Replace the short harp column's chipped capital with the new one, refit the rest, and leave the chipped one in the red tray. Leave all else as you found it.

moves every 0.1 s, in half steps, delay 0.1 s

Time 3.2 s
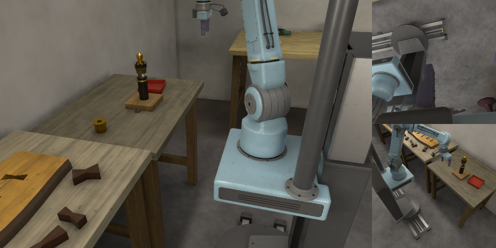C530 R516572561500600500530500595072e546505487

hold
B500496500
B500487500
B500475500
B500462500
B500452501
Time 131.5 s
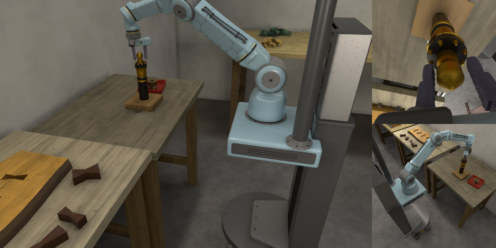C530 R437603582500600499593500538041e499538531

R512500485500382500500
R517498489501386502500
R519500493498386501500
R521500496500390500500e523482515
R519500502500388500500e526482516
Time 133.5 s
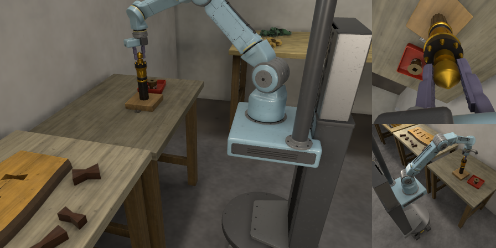C530 R444602586500600500416500446029e516531553

hold
R504500498500528500500
R504500496502558499500
R504500491502582499500
R504500489502600499500
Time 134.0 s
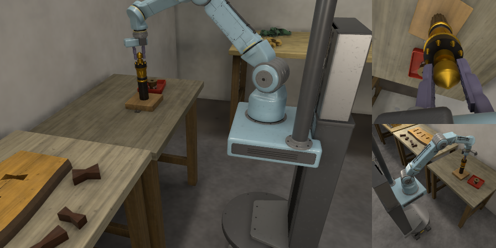C530 R445602585500600500404500472028e516530552

R501502488501606497500
R499502489501606497500
R495502491501604497500
R494502492499606498500
R492502493499608498500
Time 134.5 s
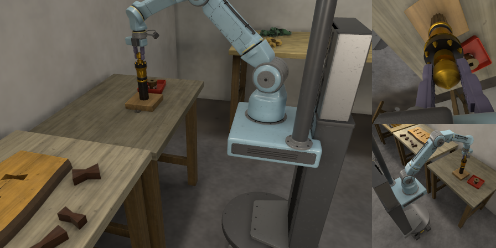C530 R444602582499600500424499565028e513528544

R490502494499612498500e472510467
R489502496499612498500
R489502501498610496500
R488502504498612496500
R489502505499616498500
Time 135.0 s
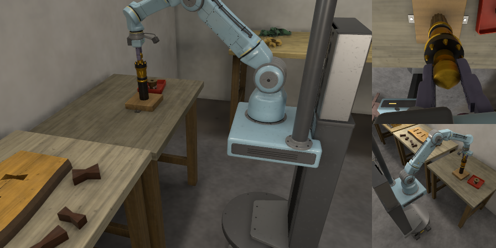C530 R441602580499600501518500598028e507531536

R491502509499616498500
R492502511499618498500
R496502513499618498500
R498502514499616498500
R501502515499618498500
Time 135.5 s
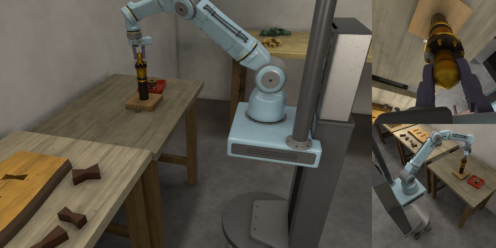C530 R438602583500600500596500529028e500536531

R504504516499618498500
R507504514499618498500e475526481
R509504513499618498500
R513504512499616498500
R513504509499616498500
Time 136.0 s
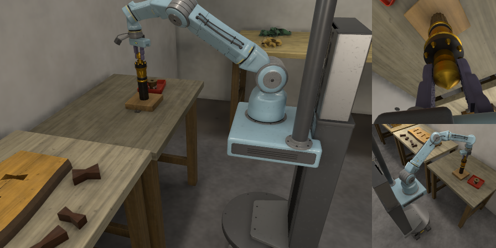C530 R439602586499600500568501426028e494542527

R514504506499614498500
R515504504499616498500
R516504501499618498500
R515504499499616498500e475534472
R513504495499610498500e476536474
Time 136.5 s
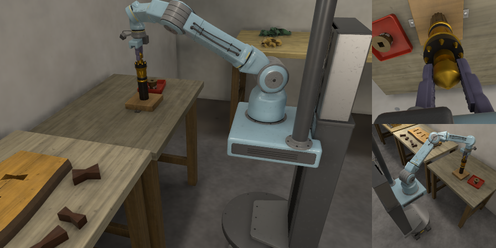C530 R442602587499600501465500406028e489548520

R511504495499590498500e481532480
R507504496499566498500
R504504500499532498500
hold
hold
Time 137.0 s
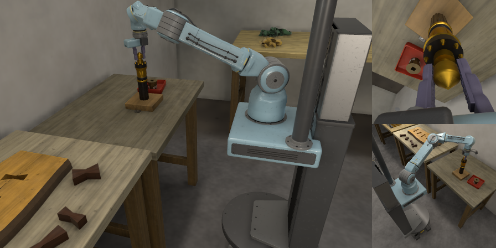C530 R444602586499600501418500443028e485554515

R500500500500500500500
hold
hold
hold
R501500502500500500512
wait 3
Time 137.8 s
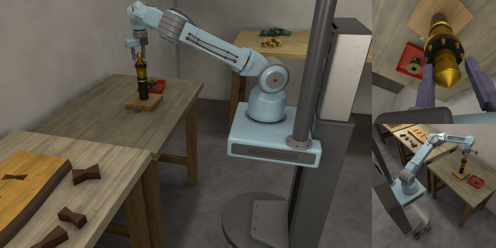C530 R444602586499600501417500444041e485554515

R500500500500496500500
R502502504499488498500
R505504509499474498500
R499502512500448500500
R495500512498422501500
